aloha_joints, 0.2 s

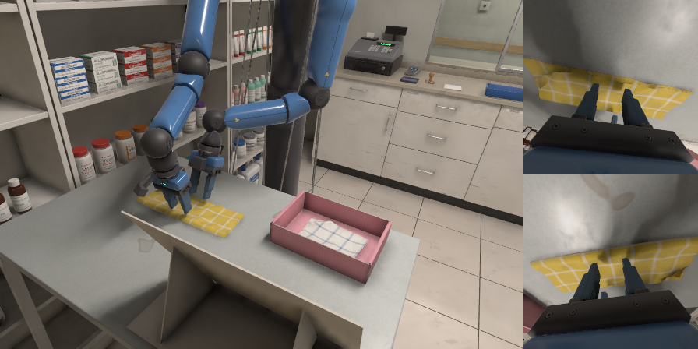R joints -21 28 47 7 -87 -162, 492 -32 860, -24 3 -97, 2 -100 -4, 42. L joints -44 -1 85 -13 -69 48, 404 -30 860, 34 -3 -94, -2 100 -4, 43. Torso joints 836. Base. Camera 1089 553 1439, -76 -41 -50, -50 87 4
[-0.766, -0.016, 1.489, -0.233, -1.204, 0.843, 0.46, -0.363, 0.484, 0.819, 0.114, -1.519, -2.823, 0.45, 0.836, 0.000, 0.000, 0.000]

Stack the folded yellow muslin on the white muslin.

[-0.777, 0.000, 1.442, -0.251, -1.191, 0.859, 0.46, -0.374, 0.514, 0.739, 0.095, -1.475, -2.810, 0.45, 0.836, 0.000, 0.000, 0.000]
